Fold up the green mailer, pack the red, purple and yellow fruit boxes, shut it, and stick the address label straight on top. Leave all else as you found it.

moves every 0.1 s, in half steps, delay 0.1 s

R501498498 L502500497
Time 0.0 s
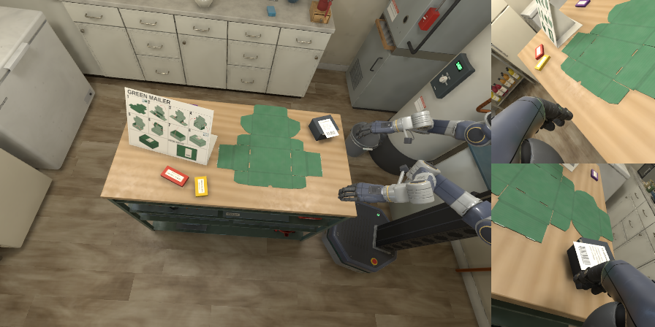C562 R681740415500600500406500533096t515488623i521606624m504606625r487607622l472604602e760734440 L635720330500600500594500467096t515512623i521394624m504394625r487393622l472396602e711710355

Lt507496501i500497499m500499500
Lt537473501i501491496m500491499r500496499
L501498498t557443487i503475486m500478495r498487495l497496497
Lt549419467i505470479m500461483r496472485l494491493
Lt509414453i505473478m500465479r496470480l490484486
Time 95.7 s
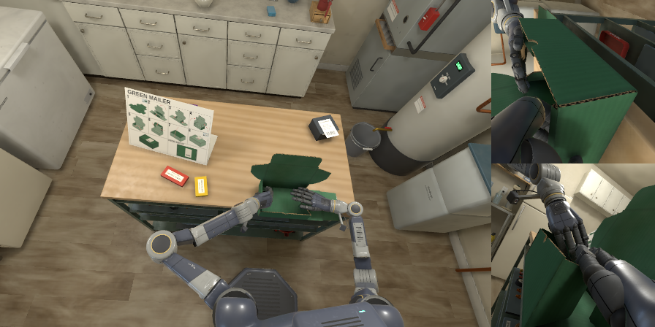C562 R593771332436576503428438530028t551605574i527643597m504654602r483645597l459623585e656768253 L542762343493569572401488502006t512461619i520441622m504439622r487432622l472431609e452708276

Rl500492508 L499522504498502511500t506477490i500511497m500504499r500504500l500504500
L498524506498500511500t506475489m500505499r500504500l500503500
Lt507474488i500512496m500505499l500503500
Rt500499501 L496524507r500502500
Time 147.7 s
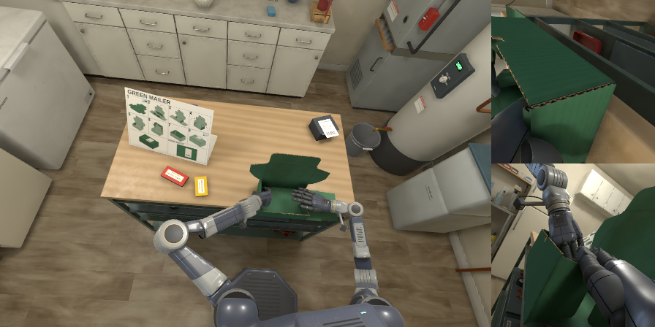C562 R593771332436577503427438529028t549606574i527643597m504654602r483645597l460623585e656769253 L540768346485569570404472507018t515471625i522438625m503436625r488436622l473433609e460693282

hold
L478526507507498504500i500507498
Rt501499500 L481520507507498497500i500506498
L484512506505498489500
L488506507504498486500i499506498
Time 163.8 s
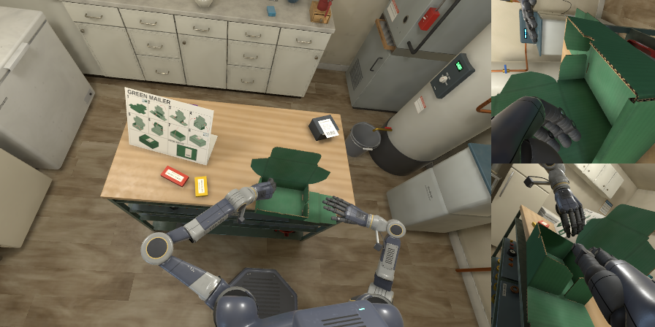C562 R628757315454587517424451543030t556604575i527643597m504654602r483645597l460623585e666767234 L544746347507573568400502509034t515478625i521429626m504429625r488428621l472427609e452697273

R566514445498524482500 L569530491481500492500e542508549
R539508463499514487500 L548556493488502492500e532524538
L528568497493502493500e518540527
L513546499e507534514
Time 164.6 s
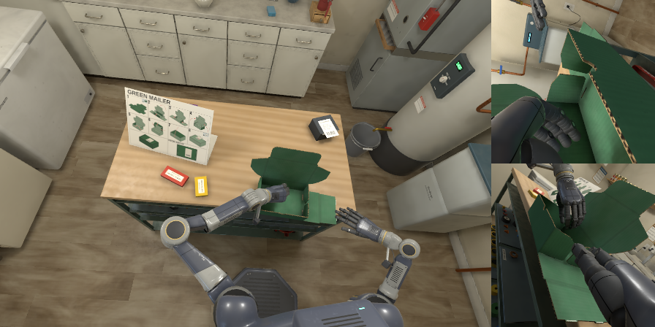C562 R642760305469592523426462556030t556604575i527643597m504654602r483645597l460623585e663769223 L561758345514581556401511509034t515478625i521429626m504429625r488428621l472427609e461702285

R498500499
hold
L498500499
R498500496
L498498499
hold
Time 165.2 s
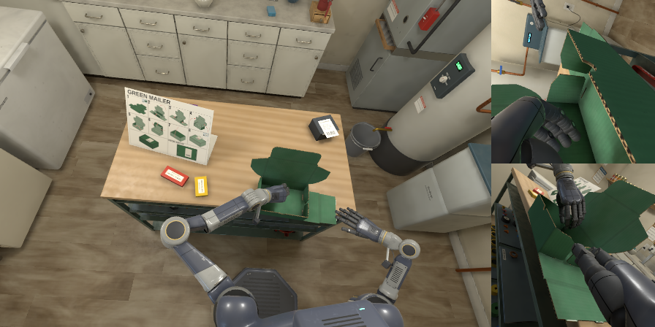C562 R642761305469592523426461556030t556604575i527643597m504654602r483645597l460623585e663770223 L561758345514581556401511509034t515478625i521429626m504429625r488428621l472427609e461702285

hold
L499528502500504500500
L498556503500508500500
L496554502e501546503
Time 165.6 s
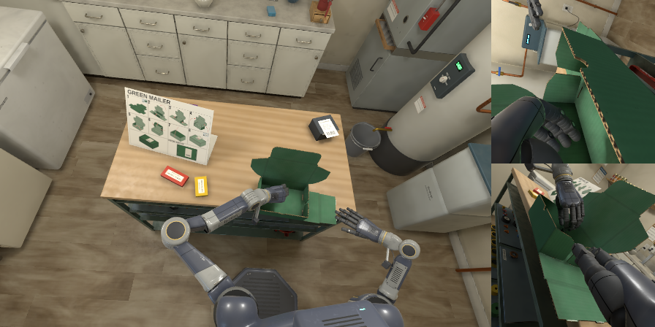C562 R642761305469592523426461556030t556604575i527643597m504654602r483645597l460623585e663770223 L561763346515581556401510511034t515478625i521429626m504429625r488428621l472427609e461705285

R498498499 L497538501
L499530497
L501528496
L498526499
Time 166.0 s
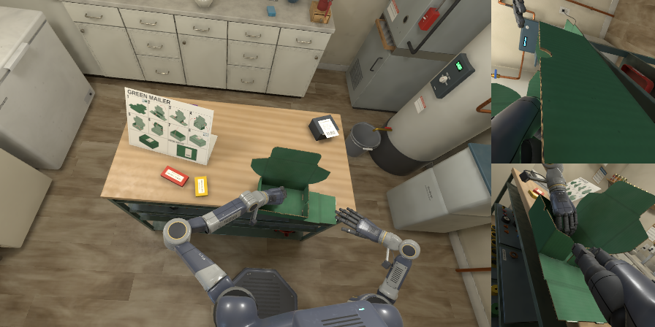C562 R642760305469592523426461555030t556604575i527643597m504654602r483645597l460623585e663770223 L561769346516581557401511512034t511478624i520429625m504429625r488428621l472427609e461712286

Lt505500500
Lt507500500i502499500
Lt508500500
Lt509500501
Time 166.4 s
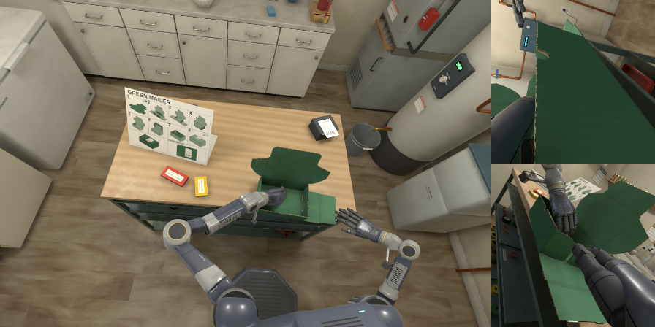C562 R642760305469592523426461556030t556604575i527643597m504654602r483645597l460623585e663770223 L560770346516580557401511512034t510478623i520429625m504429625r488428621l472427609e461713286

Rt500498503i501496505m500492508r500498502 Lt509500501i502499501
Rt498492510i502488512m500451525r501476518l501492507 Lt510500501
Rt493485515i502475520m501402506r504422518l507454520 Lt511500501i502500501
Rt484480515i501473519m501401457r507398479l515420498 Lt512499501
Rt481482512i500481511m500442439r506425443l516428462 Lt512499501i502499501
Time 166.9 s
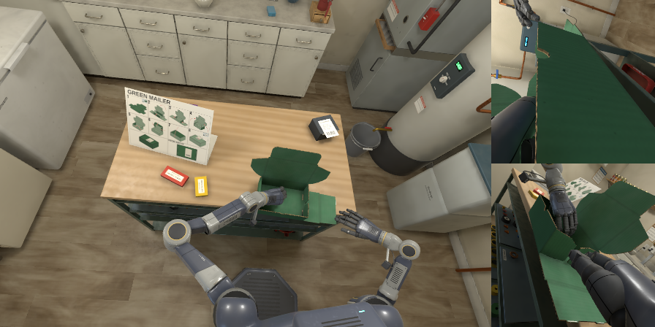C562 R642760304469592523426461556003t553596585i529630610m505598626r484612618l462608597e663770223 L561770346516580557401511512034t511478624i520429625m504429625r488428621l472427609e461713286

Rt486489505i500490505r503472446l517466451 Lt513499501i502499500
Rt494496500l505495471 L498526499
Rt498498500m500500496l500500493 Lt513499501
R498506499500502500500i500499500r500501498l500500497 Lt514500501
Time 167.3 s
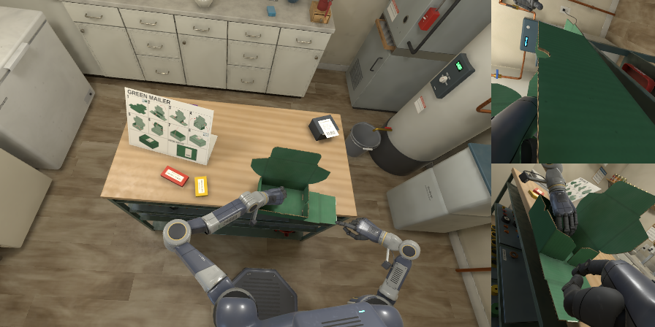C562 R642760304469592523426461556000t534579595i529611621m505540566r490537561l478537557e663770223 L560769346516580558401511512034t512477624i521429625m504429625r488428621l472427609e461712286

R494540479502512504500t500499500
R490572464506520506500t500499500 Lt515500500
R488582478507516507500e360562486 Lt515500500
R494582498509506508500t499500500e377542519
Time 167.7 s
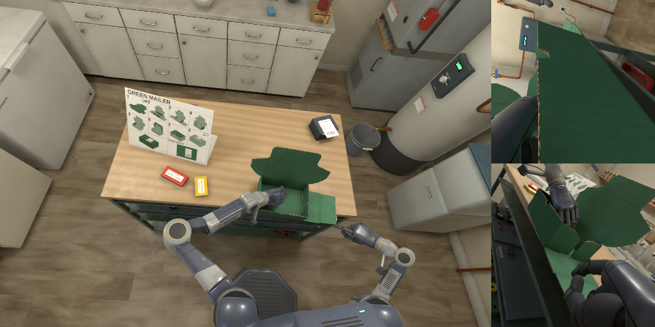C562 R641769300469591528432458560000t533578594i529610621m505540564r490538559l478537554e650778218 L560769346515580558401510512034t513477625i522429625m504429625r488428621l472427609e461712286

R499580512508502510500e410524526 Lt516500500
R501572520508500510500e445514521
R504544534506500506500e490504515 Lt517500500
R506512545502500504500e527496511
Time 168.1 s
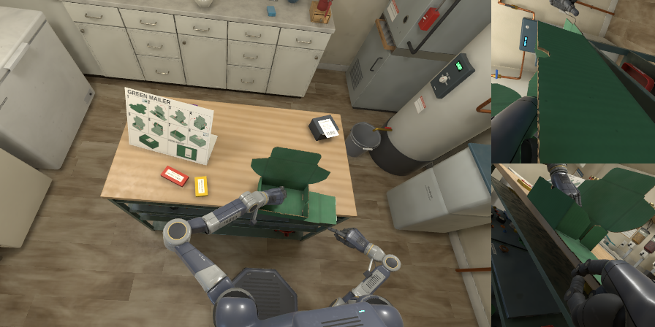C562 R640786302463586535438449559000t532578595i529610621m505540564r490538559l478537554e628784222 L560769346516580558401510512034t513477624i522428625m504429625r488428621l472427609e461712286

R508482539503498502500 Lt517500500i500500501
R505458528503496502500 Lt518500500
R501438520502492501500
R494424516502488501500
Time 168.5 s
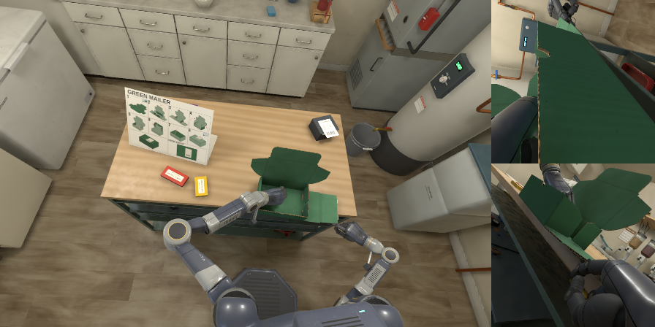C562 R641783310460584536438446557000t532578595i529609621m505540564r490538559l478537554e636783224 L561769346516580558401510513034t513478624i521429626m504429625r488428621l472427609e461712286

R486420517502484504500 Lt519500500
R476424522502480504500i499501500
R467432528502480501500 Lt520499500
R463440530504482498500 Li500499500
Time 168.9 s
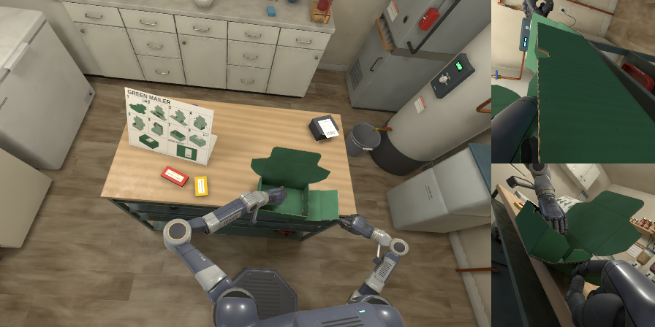C562 R638766313455583532432444548000t532578595i529609622m505540564r490538559l478537554e651777230 L561769346516580558401510513034t513478624i521429626m504429625r488428621l472427609e461712286

R468456529515488496500i500502499e529480524
R475472527525494495500 Lt521499499
R480484523531494497500
R482488524536494497500
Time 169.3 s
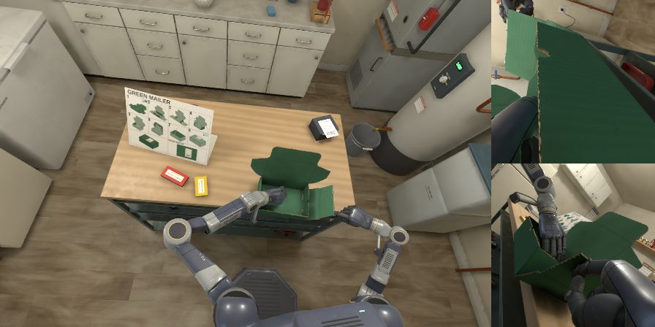C562 R631756320454581536426443535000t532578595i529609622m505540564r490538559l478537554e657773236 L560769346515580558401510513034t513477624i521428626m504429625r488428621l472427609e462712286

R482488524536496497500i500503499
R479488524534498496500
R469488528531502497500 Lt521500500
R458486530530506498500
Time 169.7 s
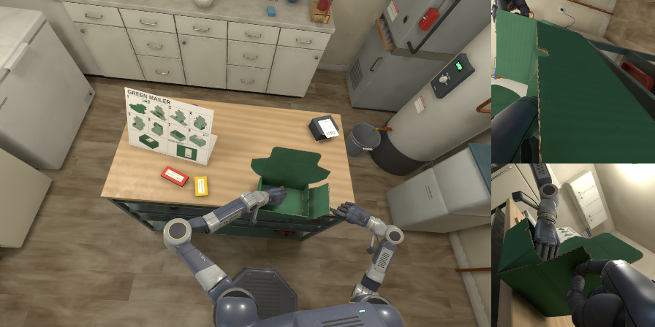C562 R627753325454570555424438517000t532578595i529610621m505540564r490538559l478537554e653775237 L560769347515580558401510513034t514477624i521428626m504429625r488428621l472427609e462712286

R446484534526512501500 Li500500499
R442484533522516503500
R461490519513512502500i500501500
hold
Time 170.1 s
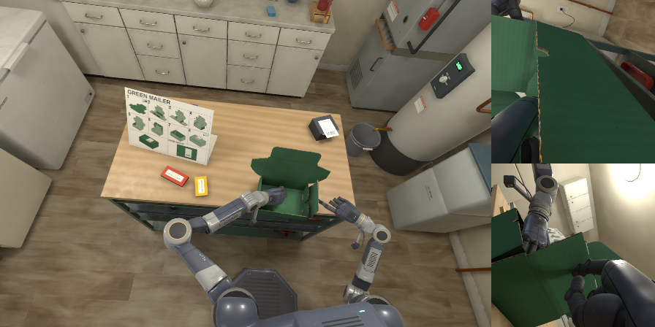C562 R616749333459558571425435510000t532578595i529611621m505540564r490538559l478537554e645779237 L560769347515580558401509513033t514477624i521429625m504429625r488428621l472427609e462711286

Ri500500499 Li500500501
Ri500501499
Ri501500500 Lt520501500
Ri501500500
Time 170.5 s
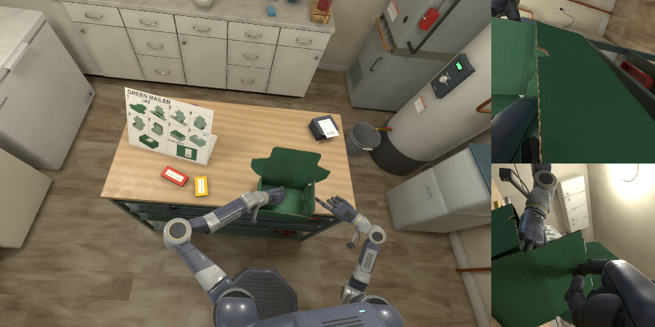C562 R615748334461556573425435510000t532578595i528611621m505540564r490538559l478537554e644780237 L560769347515580558401509512033t514477624i521428626m504429625r488428621l472427609e462711286

R499502504i501499500 Lt520501500
Lt520502500
R501502503
Ri500499501
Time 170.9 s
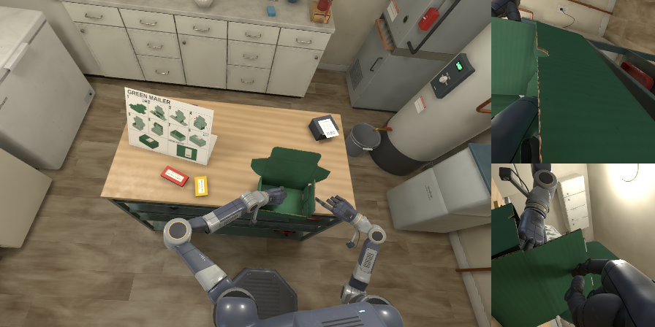C562 R615748334461556573425435510000t532578595i529610621m505540564r490538559l478537554e644780237 L560769347515580558401509513033t514477624i521429626m504429625r488428621l472427609e462711286

hold
Lt519502500
Rt500498502 Li500500499
Rt499484516i498500501m500498512r500498504l501500501
Rt494453531i496498502m500510541r500496524l501496515
Rt488426528i496495503m499541557r498525556l500506540
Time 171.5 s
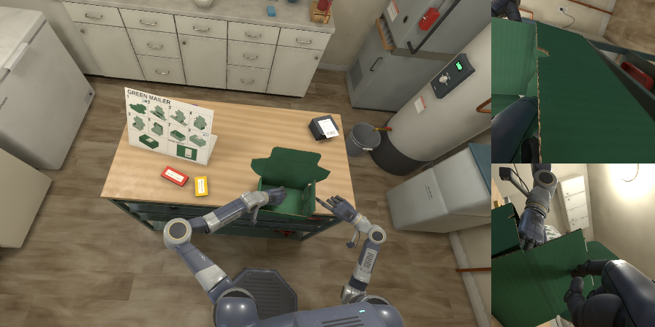C562 R615748334461556573425435510000t532574599i528609622m505539567r490537560l478537554e644780237 L560769347515580558401509513033t514477624i521429625m504429625r488428621l472427609e462711286

Rt486429512i496497502m499565545r497556557l495540551 Li500500501
Rt488453497i497499500m499554519r498569533l495572529 Lt519502500
Rt493479495i497500500m499528502r500541507l495556508
Ri497502499m500510499r500518498
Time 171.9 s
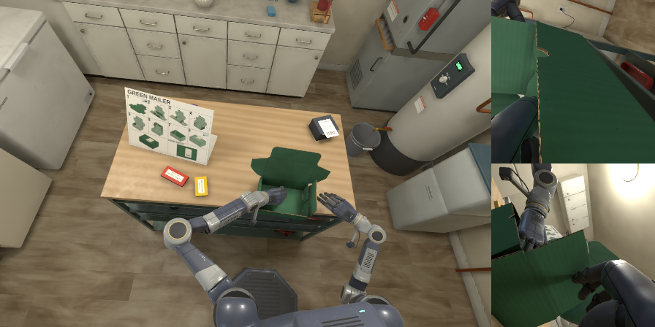C562 R615748334461556573425435510089t518496625i523604625m504596626r488585624l476574609e644780237 L560769347515580558401509513033t514477624i521429625m504429625r488428621l472427609e462711286

Rr500508499l499508496
Ri499504499
Lt518502501
Ri500505498
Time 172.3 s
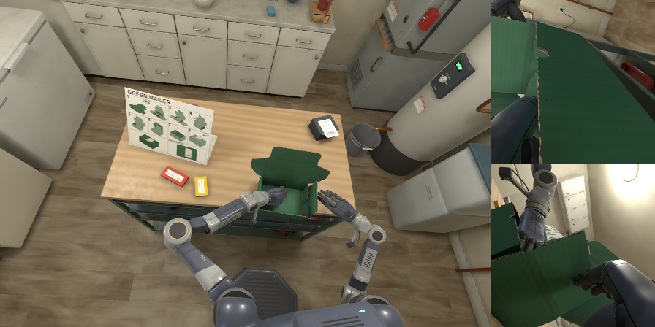C562 R615748334461556573425435510096t515488623i520603625m504606625r488606622l472603603e644780237 L561769347515580558401509513034t514478624i521429626m504429625r488428621l472427609e462711286

R496500502t500512502i501493501m500494500r500494500l500496502
R492498504t500517502i501484502m500488500r500489500l500492505 Lt518502500
R488496507502502501500t500515501i501484501m500488500r500489500
R488496507t500510500i501489500m500488500r500489500
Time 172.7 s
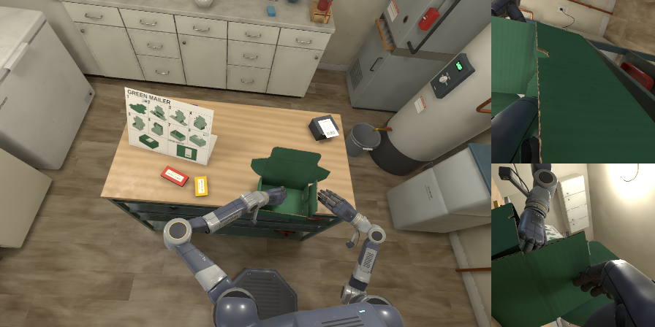C562 R614748334461556573425435510085t515498625i520597625m504600625r488600622l472600604e644780237 L561769346515580558401509513033t513477625i521429626m504429625r488428621l472427609e462711286

R488496507t500503500i500497500m500488500r500489500l501493503 Li501499499
R488494507503502499500t500505500i500495500m500495500r500491500l501490503
R488494507i500497500m500495500r500496500
R488496507t500506500m500500499r500498500
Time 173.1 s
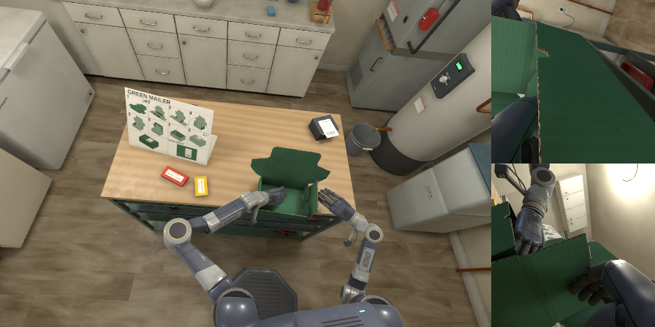C562 R612747336462555574426434510063t515507625i521585626m504586625r488586622l473591609e643780237 L561769346515580558401509513034t513477624i521428625m504429625r488428621l472427609e462711286

R488496507502502501500t501516498i500493499m500496499 Li500500501
R488496507t501522497i500490499m500494499 Lt517502500i499500501
R488496507502502501500t500495500i500502500m500499501
R490496508i500508501
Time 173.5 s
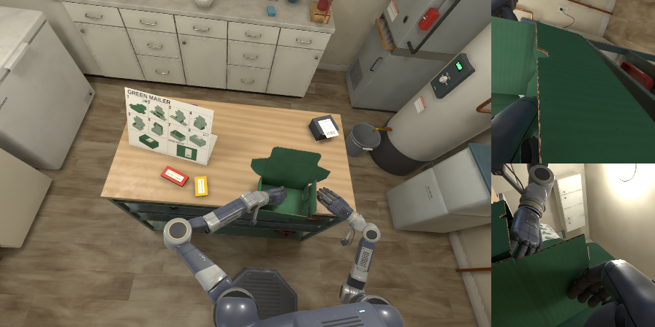C562 R609746337462554575426434510041t516523623i521577625m504582624r488584622l473586609e643780238 L561769346515580558401509513034t513478624i521429625m504429625r488428621l472427609e462711286

R484498506i500511501e503500499
R469504506503500499500m500501500e497502498
R459510507i501505500
R455516506499500497500
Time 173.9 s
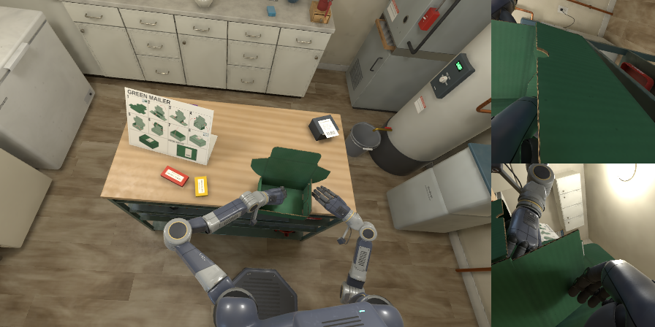C562 R605746338462553576426433510058t515511625i521583626m504583626r488584622l473586609e643780238 L561769346515580558401510513034t513478624i521429625m504429625r488428621l472427609e462712286

R457520507497500493500 Lt517501501i501500500
R461524505498500489500
R468526505497500486500i501502500
R475522505496500481500
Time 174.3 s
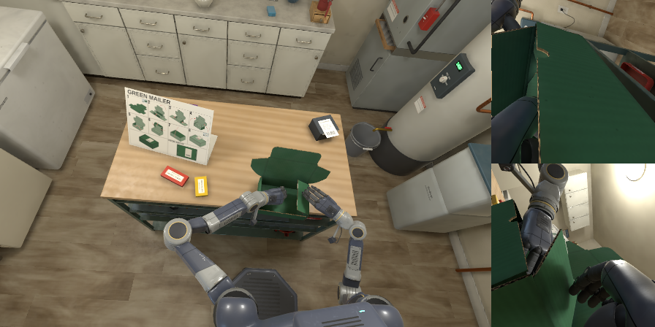C562 R597749339465555576423437511060t515510625i521586626m504583626r488584622l473586609e640781238 L561769346515580558401510513034t513478624i521429625m504429625r488428621l472427609e462711286

R482516505496500473500i501499499
R486512503497500469500i501498499
R489510502495500468500t500503500i500501500m500499500r500496500l500496500
R489512502495498468500t500508500i500499501m500498500
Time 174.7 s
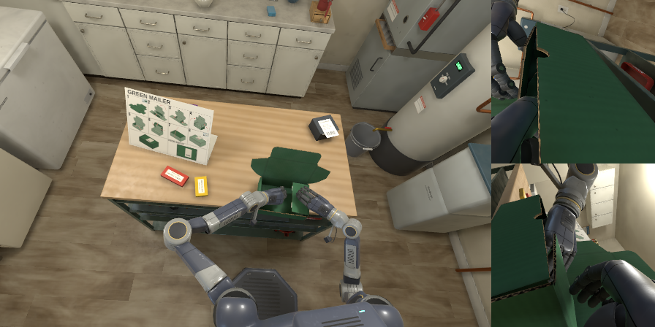C562 R593753340476562575413452512060t515510625i521586625m504583626r488584622l473586609e643779243 L560769346515580558401510512033t513477624i521429625m504429625r488428621l472427609e462711286

R491512503495500468500i500498501
R491514503496500466500m500498499r500498500l499499500
R491516503496500466500t502505500e527472539
R491516503493500467500t502503500i501500500l500499500
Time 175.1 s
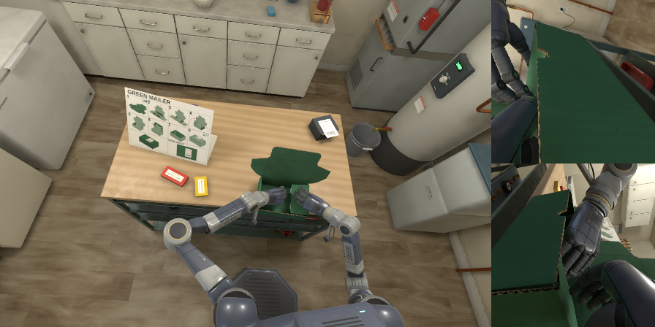C562 R592756340493568573404476513056t513512625i521585626m504581625r488580622l473582609e649774251 L561769346515580558401509512034t513478624i521429625m504429625r488428621l472427609e462711286

R492514502495500472500t502502500i500501500m500501501
R494510501i500502500
R496506502498498496500t502502500m500501500
Rt502502500
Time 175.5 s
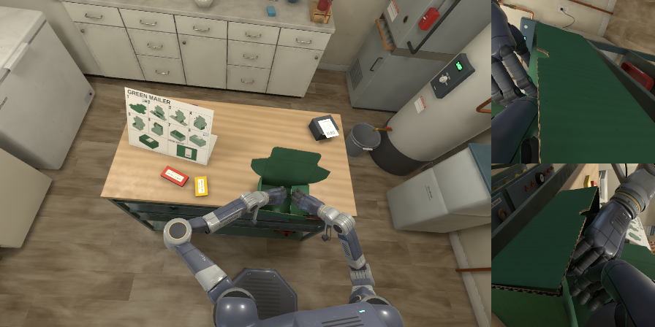C562 R591758340506570571401495514057t513511624i520585626m504581626r488580622l473581609e652769258 L560769346515580558401510512033t513477624i521429625m504429625r488428621l472427609e462711286

hold
R499506502t502509500i501497500m500499500
R503510502499500494500t503522497i501491499m500495499 Lt516502500
R505512503498500489500t504535492i500483498m500491498
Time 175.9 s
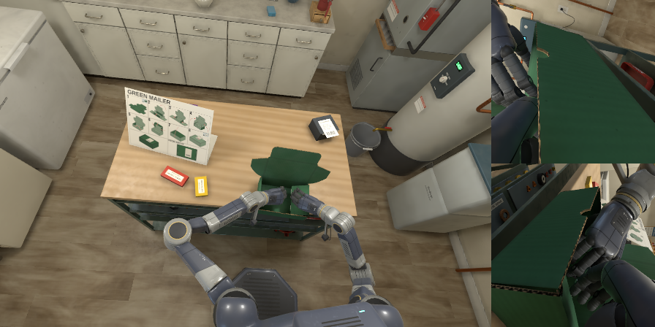C562 R591758340506570571401496513058t514510624i520585626m504581625r488580622l473581609e652769258 L560769346515580558401510512033t513477624i521429625m504429625r488428621l472427609e462711286

R505514503498500489500t505538490i500481498m500491499
R501516503497498491500t505538488i500481497m500491499r500499500l500499500
R496516502497498491500t505535488i500483497m500490499r500492500l500492500
R493518503497498491500t506533488i500485496m500491498r500490500l500490500 Lt516500500
